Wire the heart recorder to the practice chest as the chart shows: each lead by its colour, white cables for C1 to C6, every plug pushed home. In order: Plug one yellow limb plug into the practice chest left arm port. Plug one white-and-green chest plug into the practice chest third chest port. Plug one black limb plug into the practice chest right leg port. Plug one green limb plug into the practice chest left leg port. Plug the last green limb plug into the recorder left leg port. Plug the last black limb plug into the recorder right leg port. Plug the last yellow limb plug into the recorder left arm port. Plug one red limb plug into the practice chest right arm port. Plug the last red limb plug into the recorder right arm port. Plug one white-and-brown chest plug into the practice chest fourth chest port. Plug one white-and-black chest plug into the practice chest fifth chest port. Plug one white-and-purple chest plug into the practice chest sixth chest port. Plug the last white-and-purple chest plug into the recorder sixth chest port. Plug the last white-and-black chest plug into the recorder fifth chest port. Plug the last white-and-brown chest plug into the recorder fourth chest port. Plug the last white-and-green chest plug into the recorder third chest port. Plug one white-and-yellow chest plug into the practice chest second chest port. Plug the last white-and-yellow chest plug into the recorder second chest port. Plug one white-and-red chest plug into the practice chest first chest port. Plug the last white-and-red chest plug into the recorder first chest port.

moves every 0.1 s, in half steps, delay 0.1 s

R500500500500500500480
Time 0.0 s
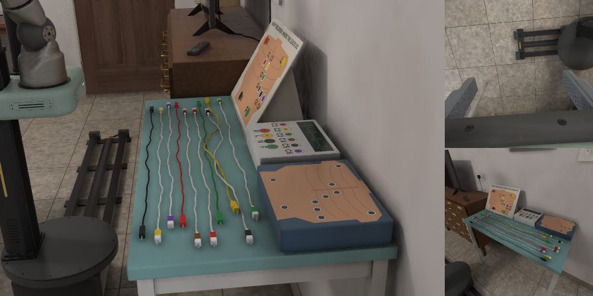C523 R309564539500600500490500600110e332494626

R520502502497496500500
R554506506496488502461
R591508510492480504500
R615510510487474505477
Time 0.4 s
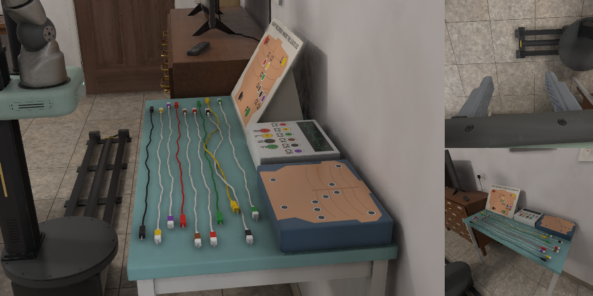C523 R321565541499600496482503598066e337491630

R630512513487470505500
R634512514487470505476
R633514516487470505500
R633512520487470505500
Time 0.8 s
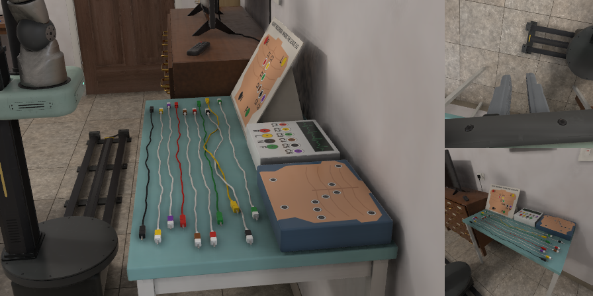C523 R350568544496599485459512591019e347486640

R630512523487468505500
R630512528485468507500
R629514532484468506500
R630514538485468504500
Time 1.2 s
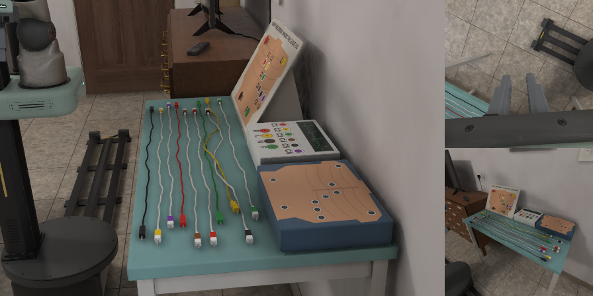C523 R383572551497596471436520574019e354484647

R628512544487468505500
R625512549487468505500
R621514554487468505500
R619514560484466506500e513500509
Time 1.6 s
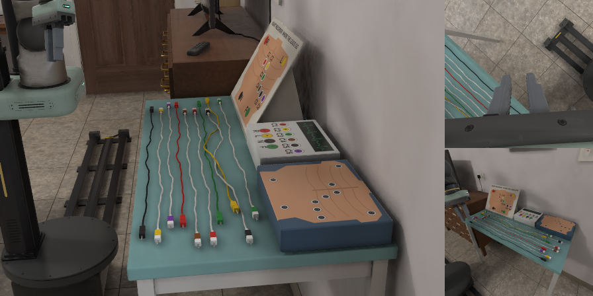C523 R410575563501592461419524553019e359483651

R618512566484466506500
R613512569487468505500
R612514577487468505500
R609514582487466505500
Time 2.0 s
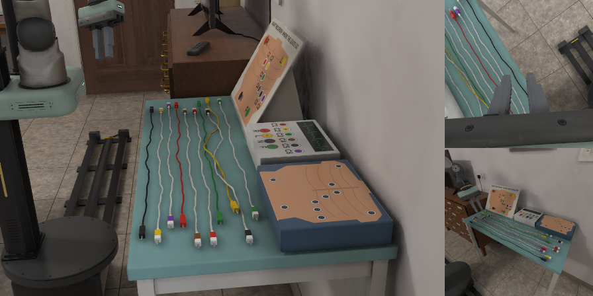C523 R435577580508587452407524528019e363483652

R604512585485466507500
R602512589484468506500
R595514594485470504500
R592512599487468505500e540510482
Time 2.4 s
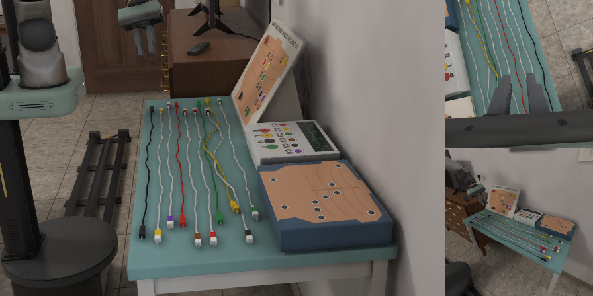C523 R455580597516582446403522505019e371485650

R590512602487468505500e545514481
R584512603487470505500e552518485
R581512611487470505500e559520490
R577512613487470505500
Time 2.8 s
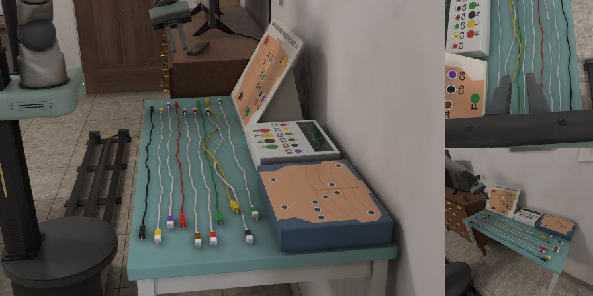C523 R474582621526577442404517479019e382489647

R573512615487472505500
R569512617489472505500
R566512618489472505500
R564510618487472505500e573536517
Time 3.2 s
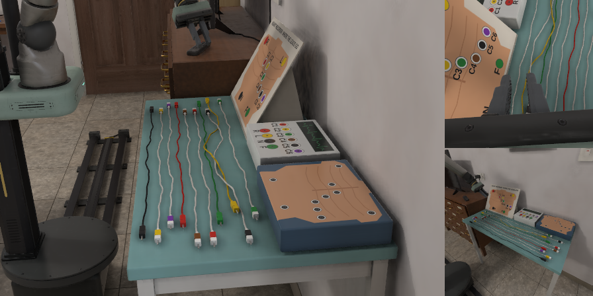C523 R491585651537572442411509455019e398495649

R565510619487472505500e576542524
R565512619489472505500e573544535
R557510606490476503500e562540537
R543508582492482501500
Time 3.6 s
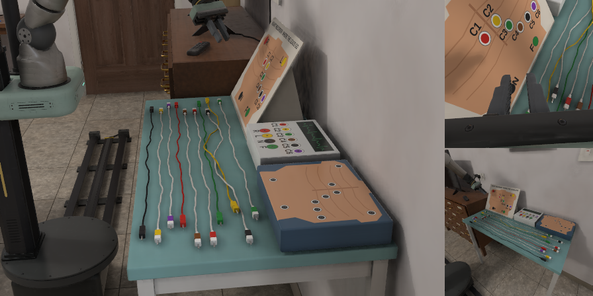C523 R504587675545569443421501439019e414504656

R527504548494488501500
R511502520
hold
hold
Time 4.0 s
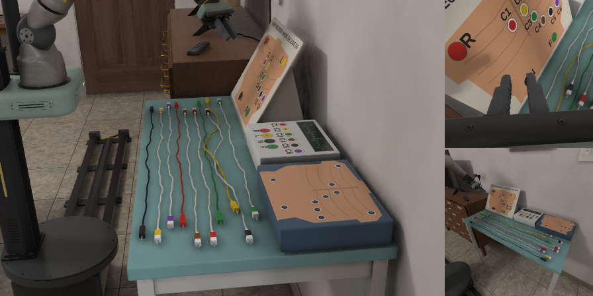C523 R506588680547568444423500436019e418507659

B500499499
B500494494
R501500498 B500485486
B500474476
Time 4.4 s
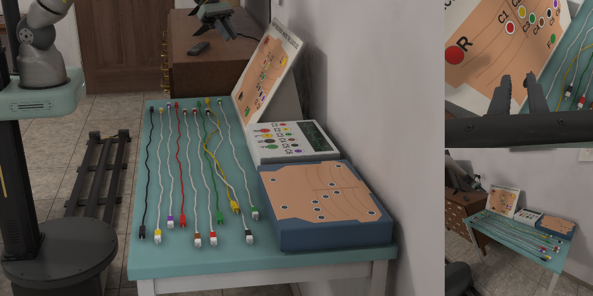C523 R506588674546568443422500437019e418507655

B501464467
B502455459
B503448452
B506443447
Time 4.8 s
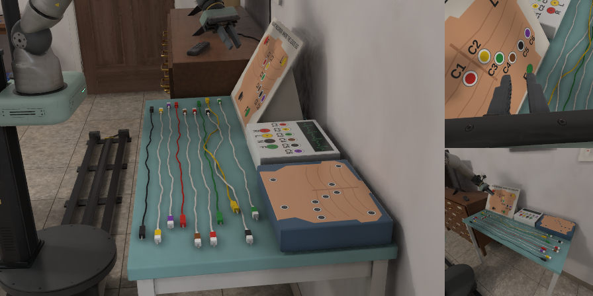C523 R508588628537568437414500449019e418507627

B509439443
B511436441
B515436440
B518438441
